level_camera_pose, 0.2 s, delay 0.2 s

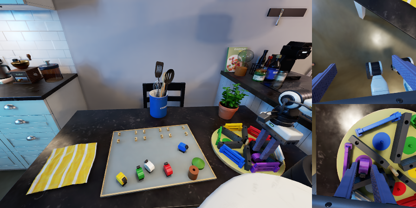R 441 451 355, 0 100 0, -3 0 100, 31. L -362 326 22, 0 100 0, 74 0 67, 128. Base. Head -42 31. Camera 526, 0 51 86, 100 0 0
R610613339500600500497500600031 L409581256500600500574500567128 B500500500 E500500

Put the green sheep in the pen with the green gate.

R591606336500600500513500599031 L409582256
